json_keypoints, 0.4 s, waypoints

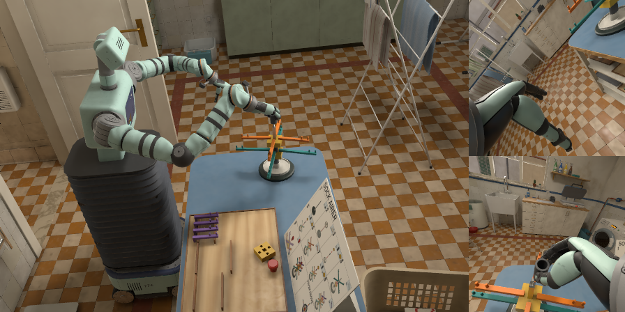R 699 -164 292, 29 48 -83, 86 -50 2, 19, tips 12 23 104, 20 55 105, 5 54 105. L 505 242 150, 0 0 -100, -100 0 0, 81, tips 13 10 103, 18 -89 104, 3 -90 105. Base. Camera 598 -1637 1256, -4 79 -61, 99 -3 -10
{"right": {"points": [663.7, -220.8, 391.8, 682.4, -153.9, 292.1, 715.7, -173.4, 292.7], "thumb": [12.0, 23.4, 104.1], "index": [19.8, 54.8, 105.2], "middle": [4.9, 54.4, 104.9]}, "left": {"points": [505.8, 241.9, 269.8, 455.2, 241.7, 149.9, 555.8, 241.7, 149.7], "thumb": [12.7, 10.3, 103.3], "index": [17.8, -89.0, 104.3], "middle": [3.5, -89.5, 105.2]}, "base": [0.0, 0.0, 0.000]}

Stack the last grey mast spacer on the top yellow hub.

{"right": {"points": [665.6, -210.3, 383.1, 690.2, -146.5, 283.8, 710.5, -158.3, 284.0], "thumb": [14.9, 44.5, 97.0], "index": [18.2, 42.9, 101.2], "middle": [4.9, 43.9, 100.3]}}
